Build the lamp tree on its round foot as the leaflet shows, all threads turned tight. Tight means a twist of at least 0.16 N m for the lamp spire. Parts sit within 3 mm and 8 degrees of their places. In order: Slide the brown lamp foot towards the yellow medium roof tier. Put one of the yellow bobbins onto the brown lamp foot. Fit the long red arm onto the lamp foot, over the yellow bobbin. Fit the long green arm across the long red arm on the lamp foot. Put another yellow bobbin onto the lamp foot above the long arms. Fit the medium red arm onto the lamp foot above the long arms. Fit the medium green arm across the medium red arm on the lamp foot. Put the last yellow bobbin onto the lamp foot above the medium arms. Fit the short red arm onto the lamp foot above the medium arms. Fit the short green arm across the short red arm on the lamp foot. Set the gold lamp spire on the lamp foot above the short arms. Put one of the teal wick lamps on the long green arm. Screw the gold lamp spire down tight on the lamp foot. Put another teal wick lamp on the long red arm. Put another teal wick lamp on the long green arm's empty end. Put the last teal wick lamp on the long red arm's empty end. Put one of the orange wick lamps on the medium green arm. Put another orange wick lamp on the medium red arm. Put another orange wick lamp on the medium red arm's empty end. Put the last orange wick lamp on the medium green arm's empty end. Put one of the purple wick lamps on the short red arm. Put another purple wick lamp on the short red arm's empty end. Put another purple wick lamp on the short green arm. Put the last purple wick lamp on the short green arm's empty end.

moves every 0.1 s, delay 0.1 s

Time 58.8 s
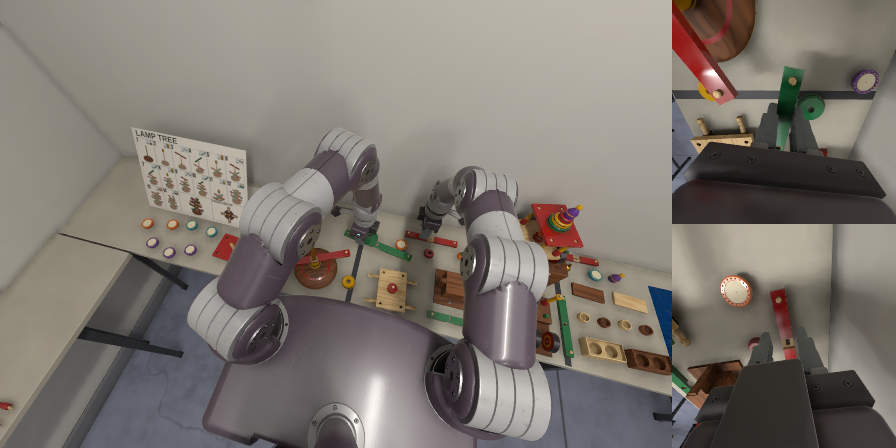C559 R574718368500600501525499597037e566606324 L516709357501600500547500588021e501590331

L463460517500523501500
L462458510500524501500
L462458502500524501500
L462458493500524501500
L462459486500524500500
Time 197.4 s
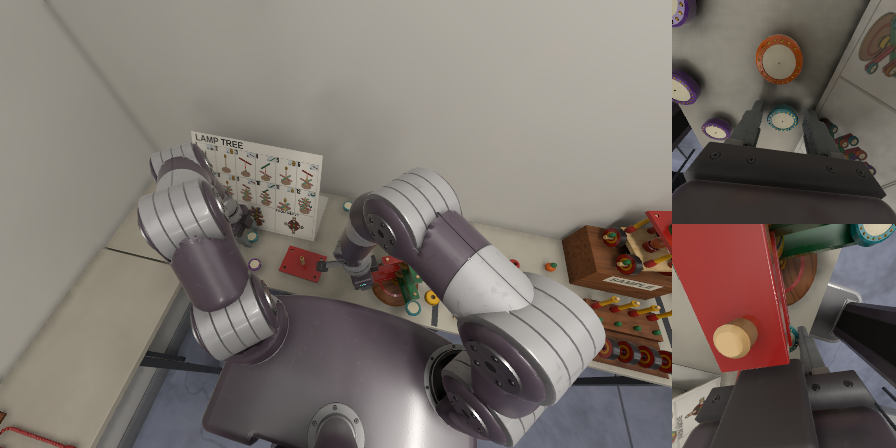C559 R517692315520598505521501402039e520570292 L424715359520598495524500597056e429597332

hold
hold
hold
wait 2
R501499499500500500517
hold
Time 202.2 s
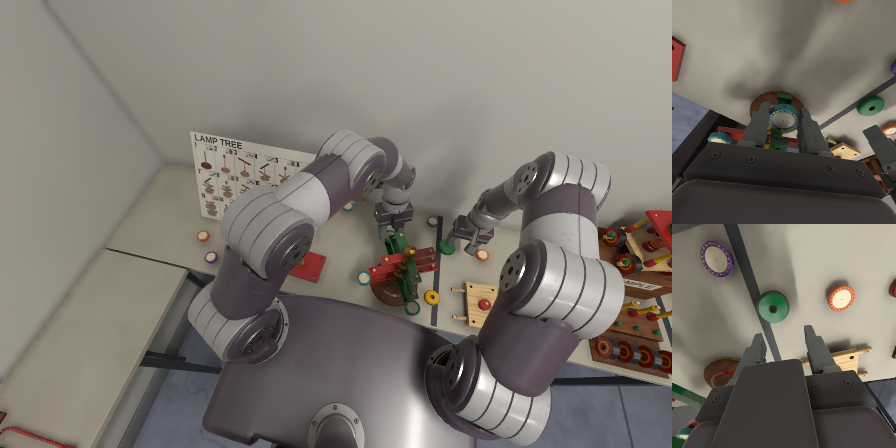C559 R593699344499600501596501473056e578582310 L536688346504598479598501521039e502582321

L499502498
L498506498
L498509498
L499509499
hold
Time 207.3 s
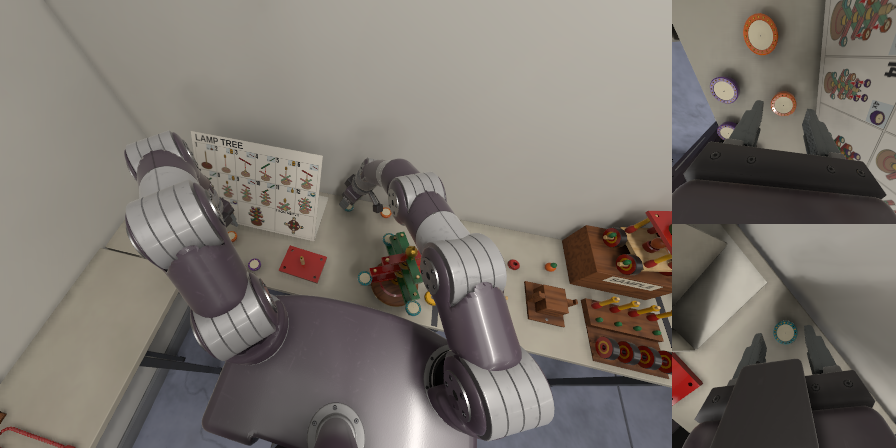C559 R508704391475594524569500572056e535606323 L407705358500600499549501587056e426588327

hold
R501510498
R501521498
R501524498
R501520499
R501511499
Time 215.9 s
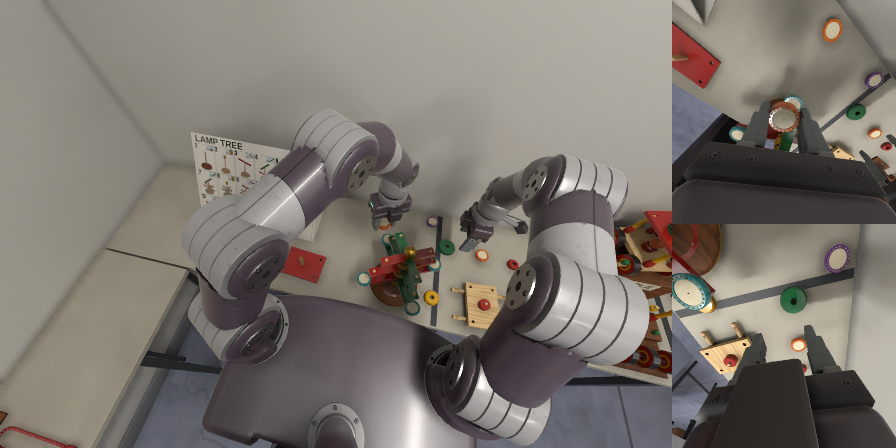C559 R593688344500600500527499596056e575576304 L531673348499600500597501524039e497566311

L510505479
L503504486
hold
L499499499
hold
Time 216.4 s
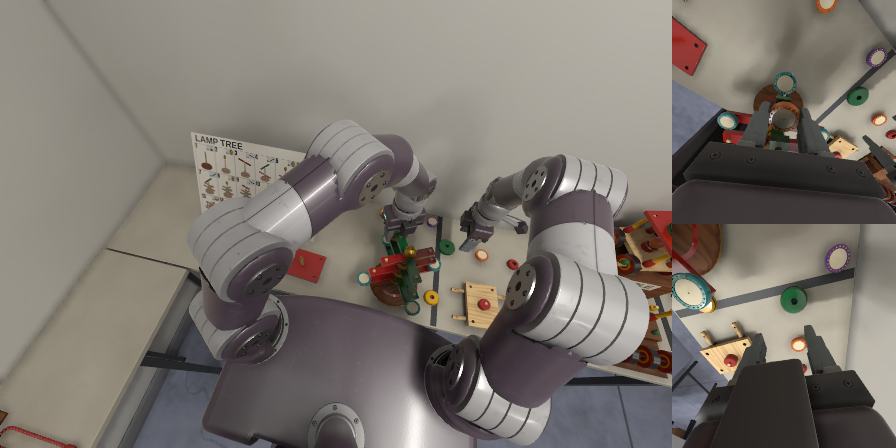C559 R593688344500600500527499596056e575576304 L538674341499600500598501521039e501567308

hold
hold
R498499499 L498499499
R497499499 L497500499
hold
hold
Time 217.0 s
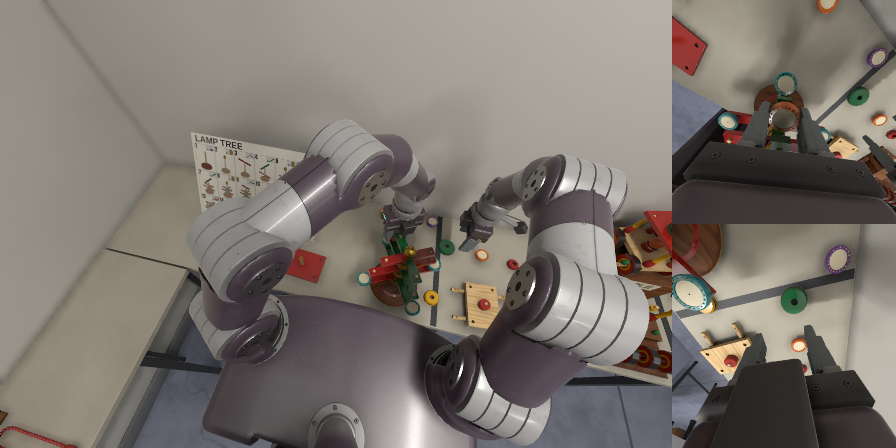C559 R593688344500600500527499596056e575576304 L537674340499600500598501521039e501567308

hold
L499502499
L499506499
L498509499
L498508499
L499504500
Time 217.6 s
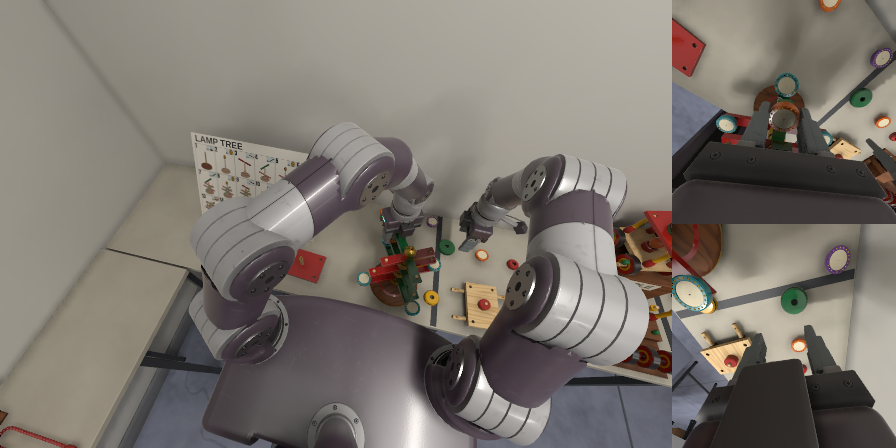C559 R593688344500600500527499596056e575576304 L537678340499600500598501521039e501569309

hold
hold
hold
L499499499500500500517
hold
hold
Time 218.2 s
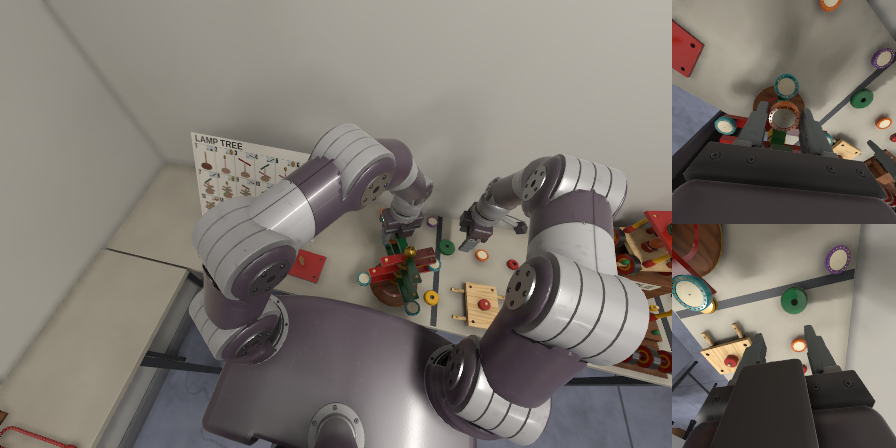C559 R593688344500600500527499596056e575576304 L537678340499600500598501521056e502569309

hold
R493500504500502501500 L498493502
R481502512501505503500 L497482508
R469505522501508504500 L494473510500498499500
R460508529502511505500 L491469507500496499500
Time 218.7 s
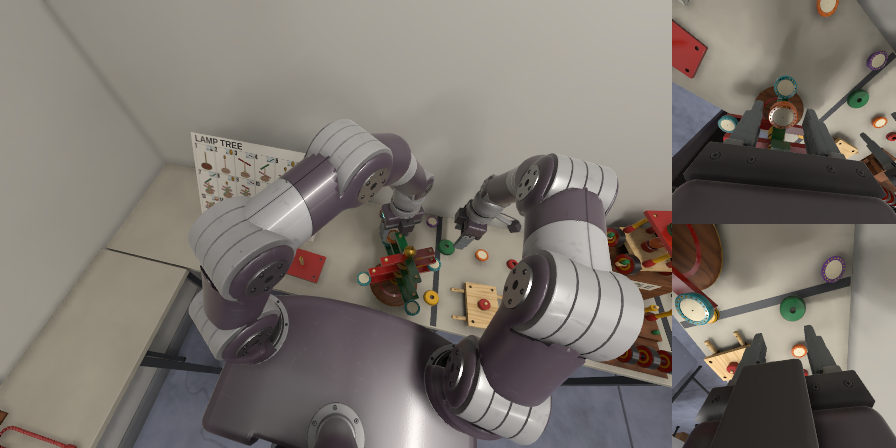C559 R588689348498600501531500595056e573577305 L537673343499600500598501522056e500567309

R455509533503512505500 L481476504500494500500e484485494
R454508534503512506500 L467487504500492501500e478488497
R453508534503512506500 L454496504500491501500e475490498
R453508536504513506500 L447499505500490500500
R454509535505513505500 L444500505500489500500
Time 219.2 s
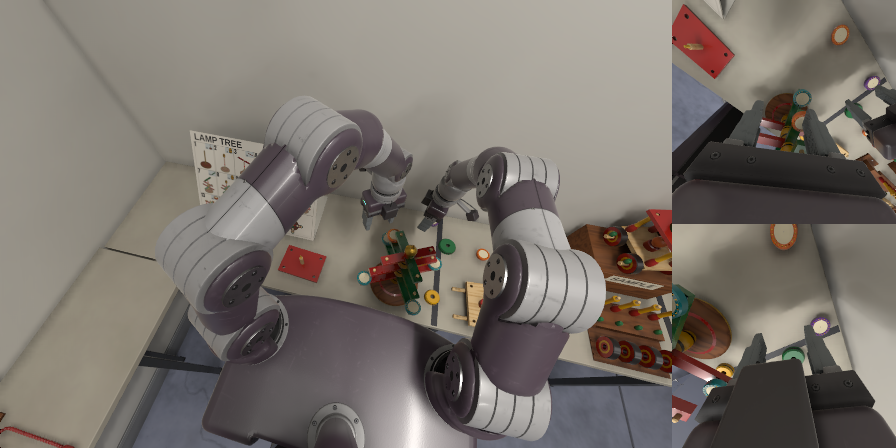C559 R565692365489599506551500586056e564584313 L522663345500600500594500534056e490558307

R454509535505512505500 L443500505500489501500
R456508533505512505500 L443500505500490501500
R461508530504511505500 L444499505500490501500
R471512523503508504500 L444500505500489501500
R484518512 L443501505500489502500
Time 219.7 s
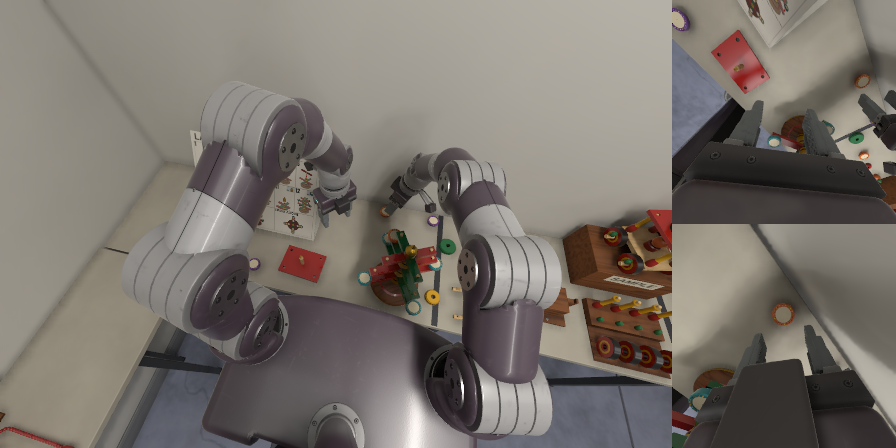C559 R544697382483597515567500574056e553594320 L493663348501600500586499552056e476553306

R495517504502502501500 L444503505500489502500
R499509501 L445505505500489501500
L444509504500489501500
L444512505500489501500
L446514505500489501500
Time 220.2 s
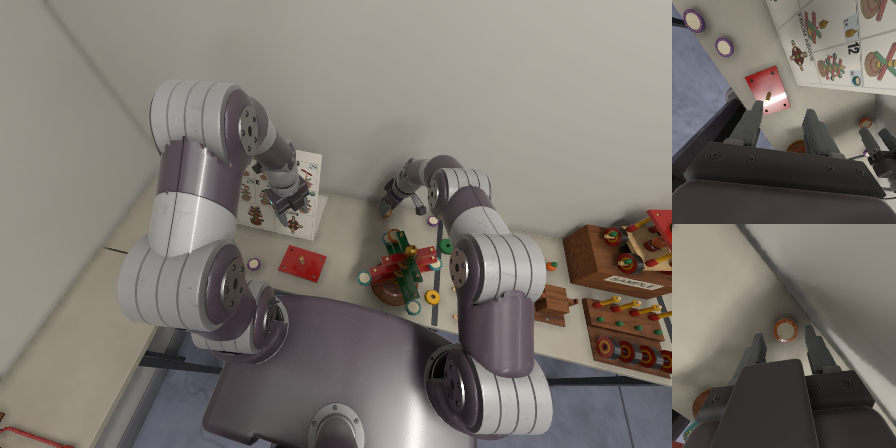C559 R541703384482597517569500572056e551601322 L461667351501600499572500569056e460553310

L447517505500489502500
R501499499 L447519505501490502500
L448520505501490501500
L448520505501489501500
L448520505500489502500
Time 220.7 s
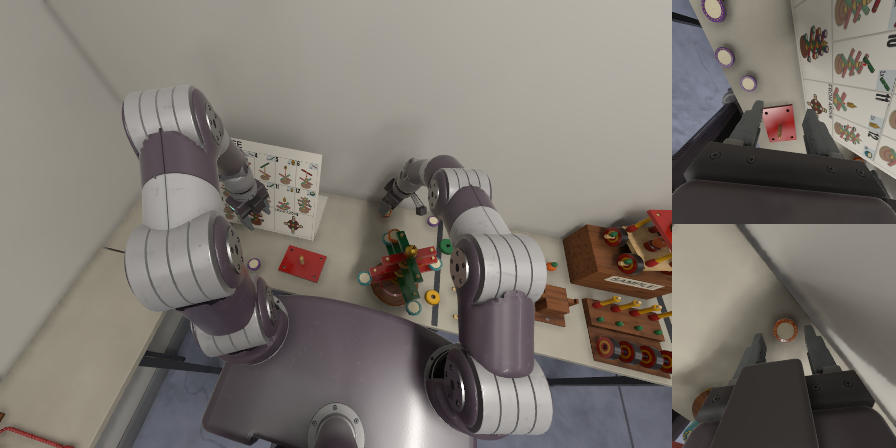C559 R541703384482597517569500572056e551601322 L437676354501600499560500580056e449559315

L448521505500490502500
L448521505500490501500
L448521505501489501500
L448520505501489502500
L449521504500489502500
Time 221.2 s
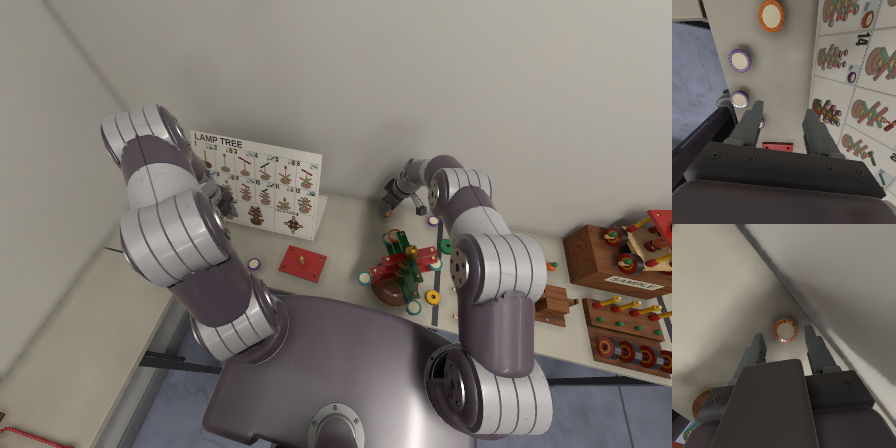C559 R541703384483597517569500572056e551601321 L410687356501600499543500590056e432571321

L448521505500489501500
L450520504501490501500
L454519504501491501500
L466520503501493502500
L482523501500496501500
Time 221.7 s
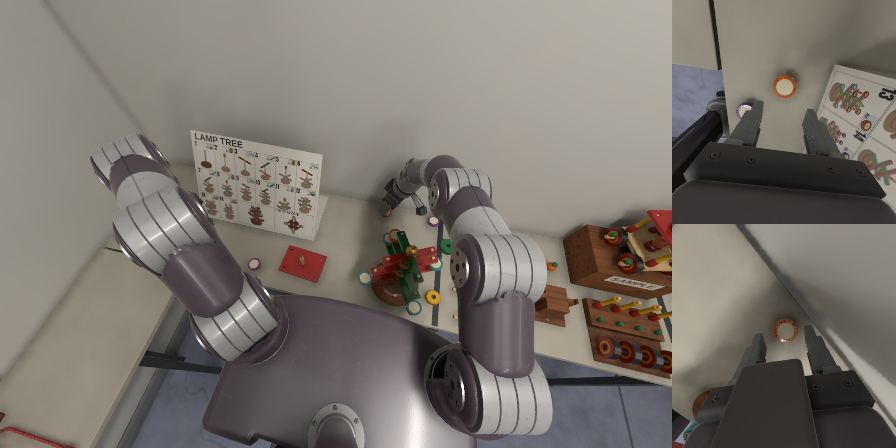C559 R542703384483597517569500572056e552601321 L385698358501600499526500596056e417586323

L494519500
L499510499
hold
L501499499501500501500
hold
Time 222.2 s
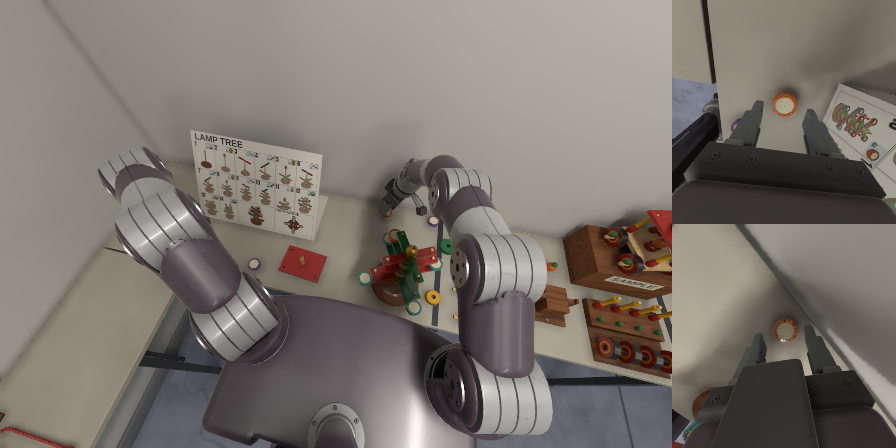C559 R542703384483597517569500572056e552601321 L382704358501600499524501597056e413594325

hold
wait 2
R502499499 L502499499
hold
L502498499
hold
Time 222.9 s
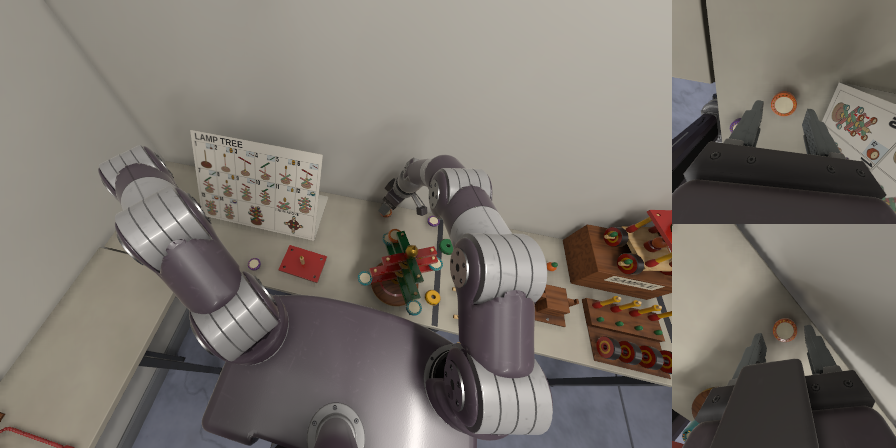C559 R542703384483597517569500572056e552601321 L383705359500600500524500597056e413594325

hold
R501511499
R501522499
R501526498
R501521499
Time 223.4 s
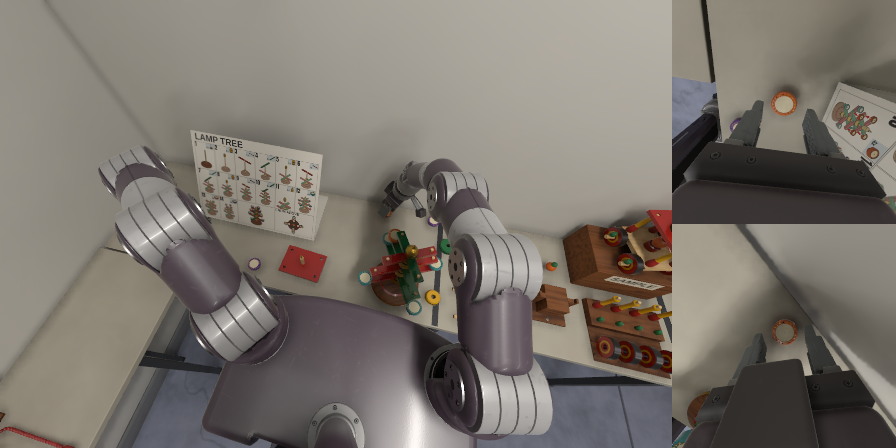C559 R542707384483597517569500572056e552605322 L383704359500600500524500597056e414593325

R501512499
hold
hold
R500499498500500500475
hold
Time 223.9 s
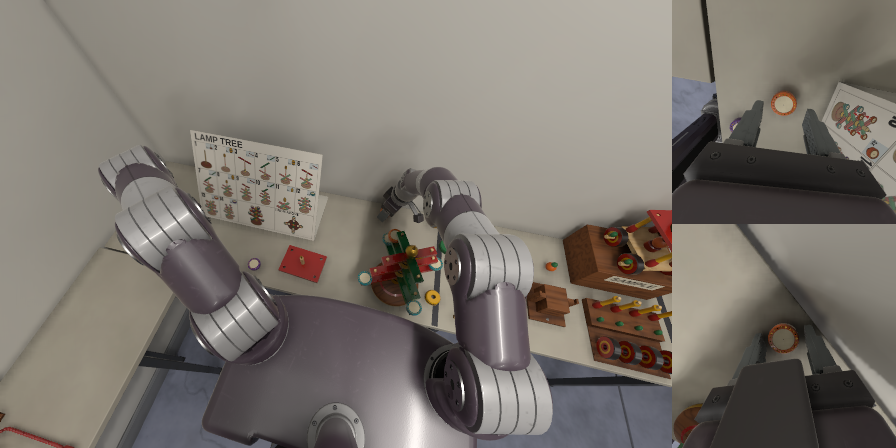C559 R542713384483597517569500572056e552610323 L383704359500600500524500597056e413593325

hold
R501499499
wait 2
R502486497500499500490
R503473493500497500500 Le501504499
R509465482500491500500
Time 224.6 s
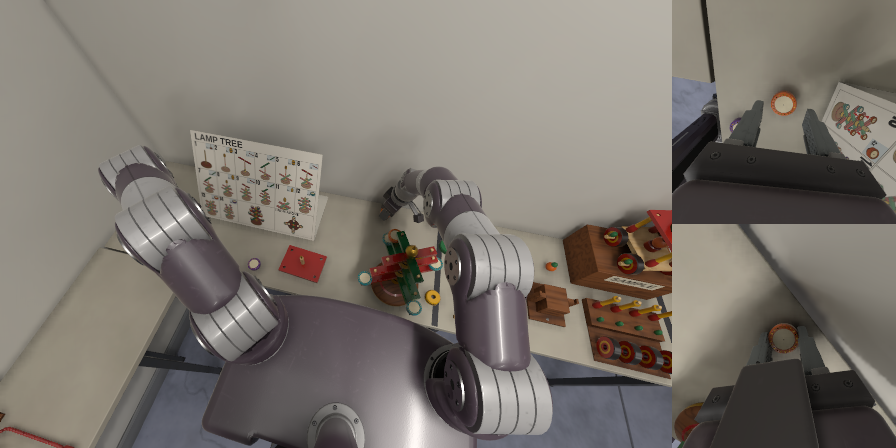C559 R542712384483597517569500572039e552608322 L383704359500600500524500597056e413593324

R515466469500486500500
R520467460500482501500
R522470456499480500500
R522472455499478500500
R522472455499478500500
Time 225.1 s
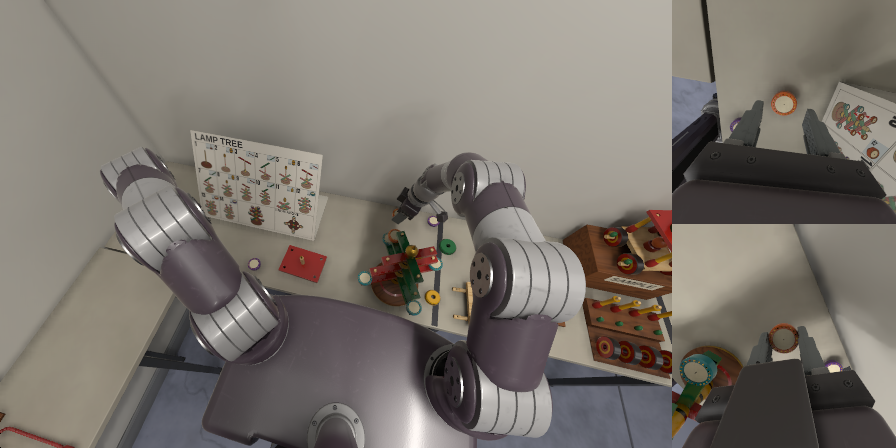C559 R550695369479597514549499587039e558588314 L383704359500600500524500597056e414594324

R522472455499479500500 L500499499
R523472454498479500500
R523472454498478500500
R523472454499478500500
R523472455499478499500
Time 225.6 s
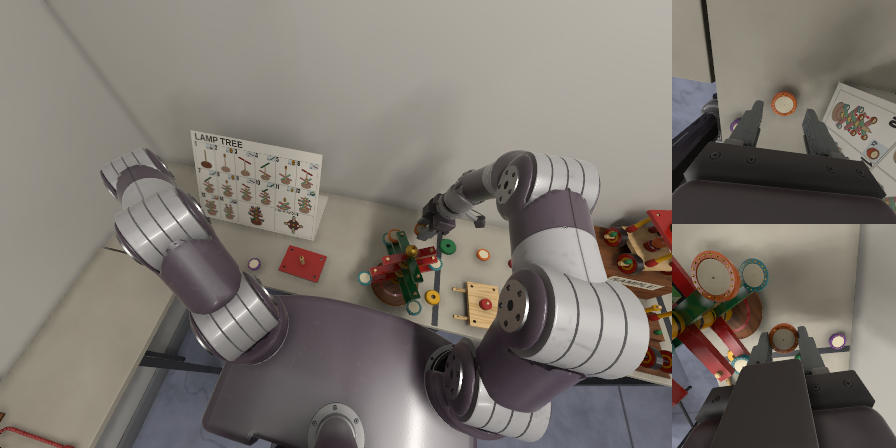C559 R561681347476597504513499599039e565571301 L383705359500600500524500597056e414594324

R521474456499480499500
R511480462499483500500
R500488470499487500500
R489497481499492500500
R483504490
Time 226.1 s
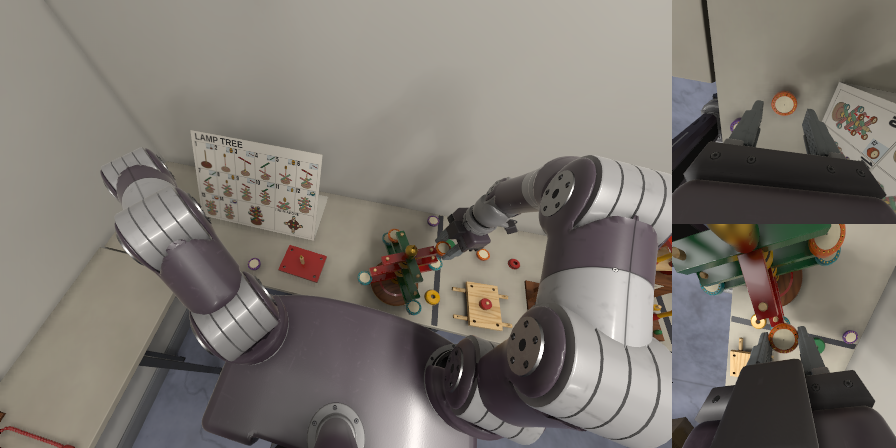C559 R568670327477597497481499598039e566560288 L383705359500600500524500597056e414594325

R488504495
hold
hold
R501500498
L501501499
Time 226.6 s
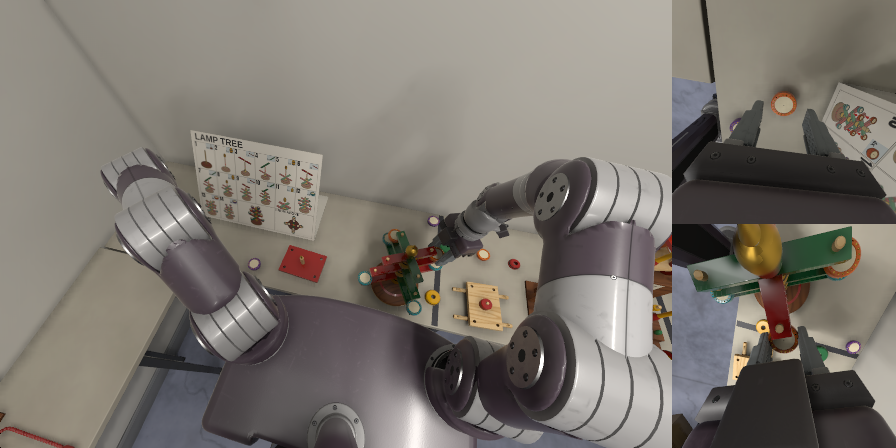C559 R564671325477597495478499598039e564560287 L383705359500600500524500597056e414594324

R500504500 L500510499
R500507500 L500520499
R500509500 L500524499
R501508500 L501521498
R501506499 L501512498
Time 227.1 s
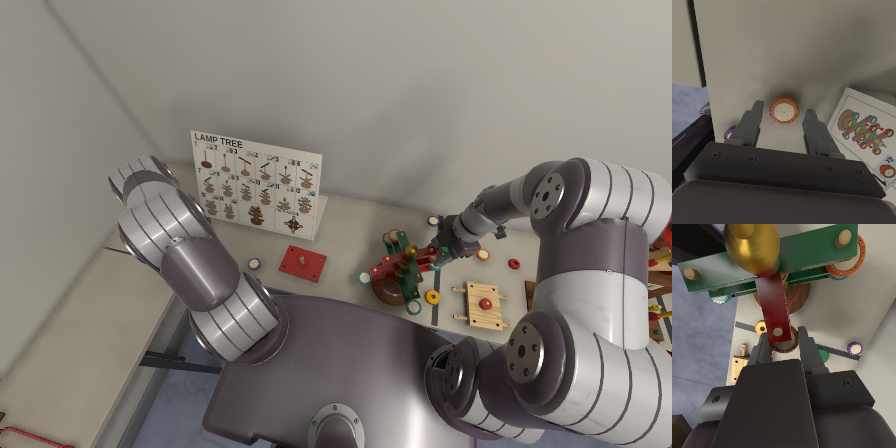C559 R563674325477597495478500598039e565561289 L383712359500600499524500597056e413601326

hold
hold
L501498499500500500475
hold
hold
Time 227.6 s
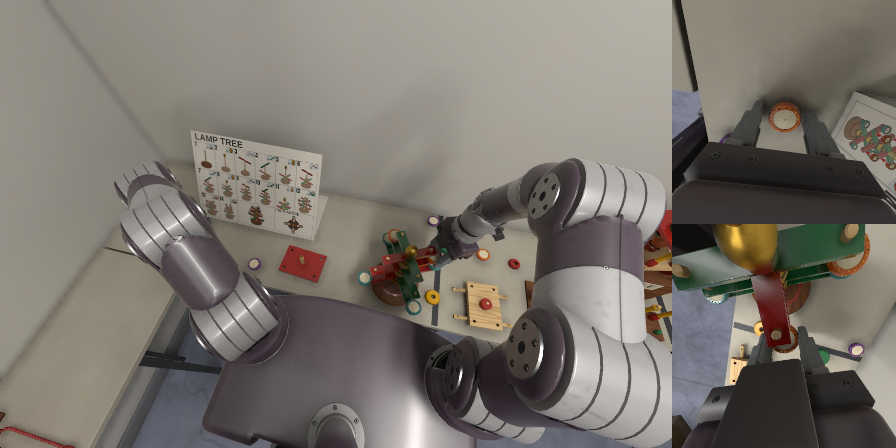C559 R564675325477597495478499598039e565563290 L383715359500600500524500597051e412603326

hold
hold
hold
R501499498500500500517 L500499499500500500490
hold
hold
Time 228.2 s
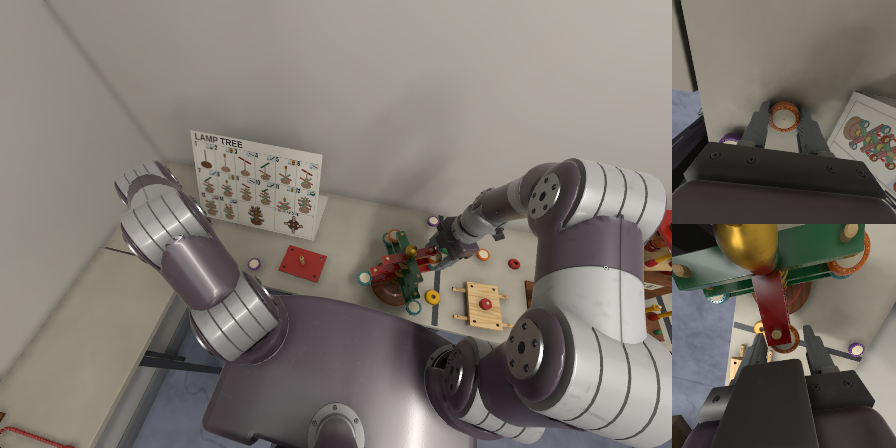C559 R564675325477597495478500598056e565562289 L383715359500600499524501597039e412603326

hold
R505495501500501500500 L502492498
R513486503501504500500 L505479498
R524488506501511499500 L515471495500498501500
R533501509500521497500 L530472488500497500500
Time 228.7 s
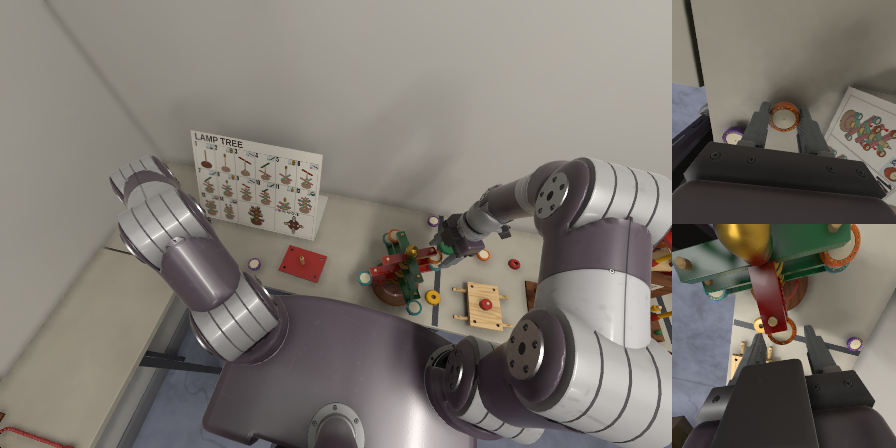C559 R567672326477597497483499598056e566561288 L384710358500600500524500597039e413600325

R539514512500529495500 L542477484500496500500
R541521514500533494500 L549481482499495499500
R542523514499534494500 L551484481499495499500
R542523514498535494500 L551486481500495499500
R543523513498535494500 L552486480500495499500
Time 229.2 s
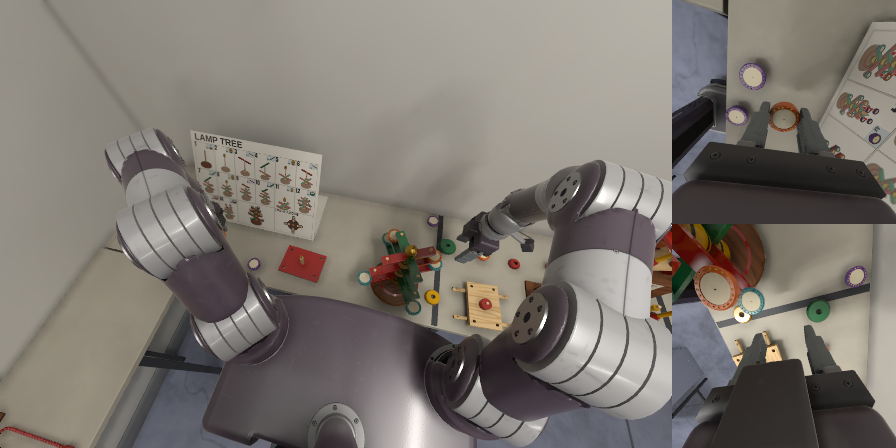C559 R589682334487599506541500591056e577569294 L409699350499600500515500599039e428579322

R542523513497535494500 L552485480499495499500
R542523513497535495500 L552485481499495499500
R542523512496535495500 L551485481500495499500
R540522512496534496500 L552485481500495498500
R537522511496532496500 L552486480499495498500
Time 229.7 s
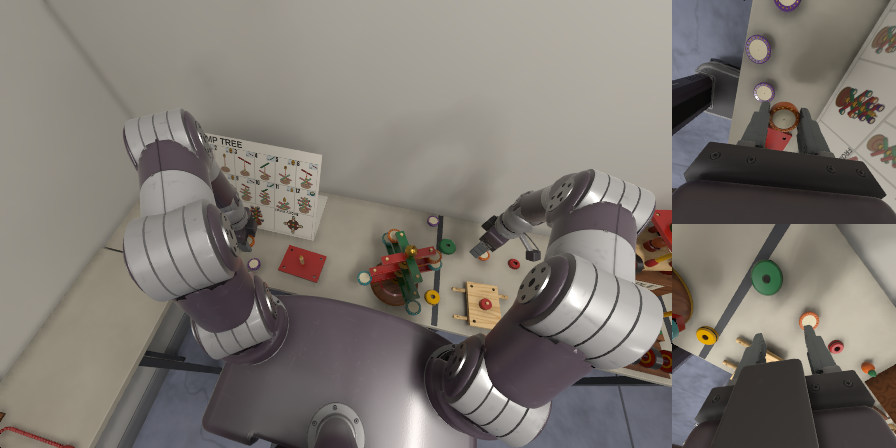C559 R608693340496600504584501555056e585580300 L432692342499600500507500600039e440570319

R528522508497524497500e509518508 L551486481499495499500e533485486
R516524504498514498500e510527509 L551485481500495499500e520493491
R506520501 L551485481500495499500e533484485
R501511500 L551485480499495499500e533486483
L551486480499495499500
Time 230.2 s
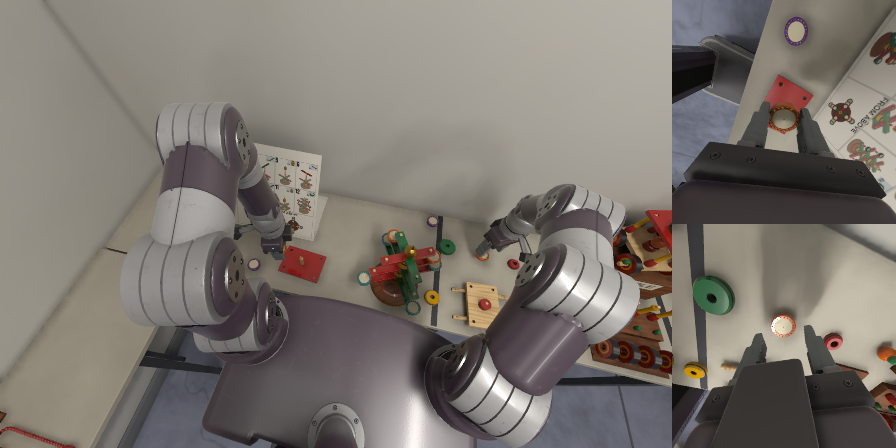C559 R618704343499600500596501528056e591594305 L459685333499600500497499600039e457561312

L551485481500495498500
L551485481500495498500
Re500502500 L551485481499495499500e529488486
L551485481499495499500
L552486481499496499500
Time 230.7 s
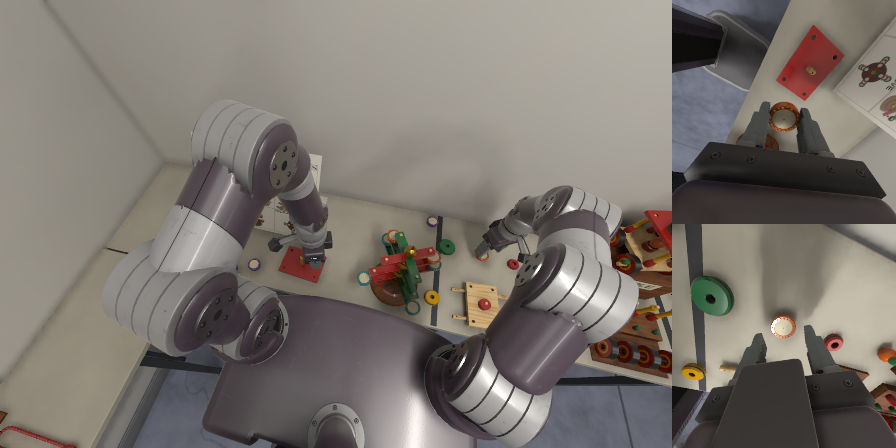C559 R618705343500600500596500528056e591596305 L485679324499600501488499599039e473556303

L552486480499495498500
R499498499 L551485481499495498500
L549488484499496499500
L545494489499497499500
L539499495499498499500
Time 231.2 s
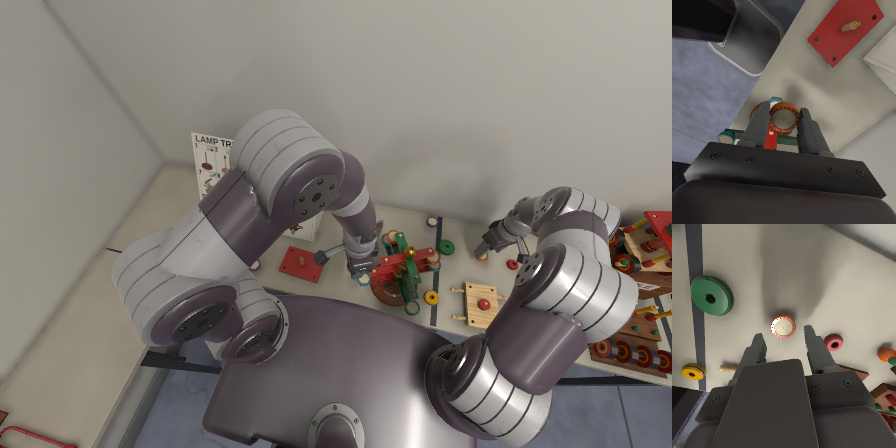C559 R618706343500600500596500528056e591596305 L511672316499600501480499598039e485553295

L531504500
L520505502
hold
L502500500
hold
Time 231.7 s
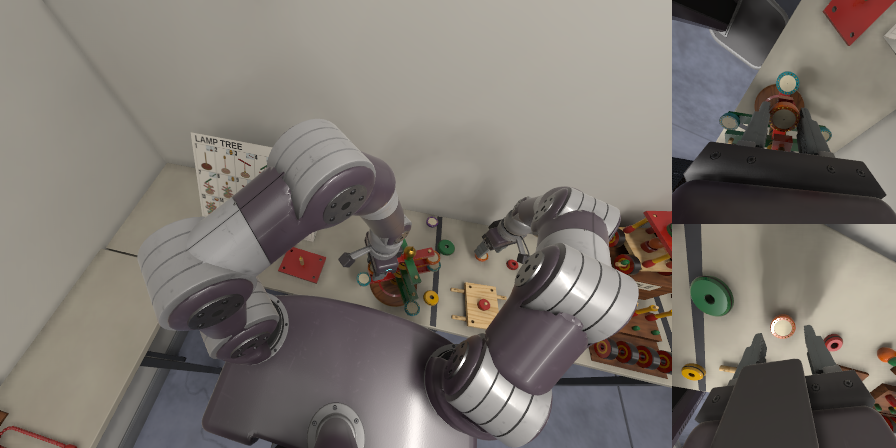C559 R618706343500600500596500528056e591596305 L522674316500600500479500598039e493556295

hold
L499499500
hold
R498499500 L497499500
L497499500
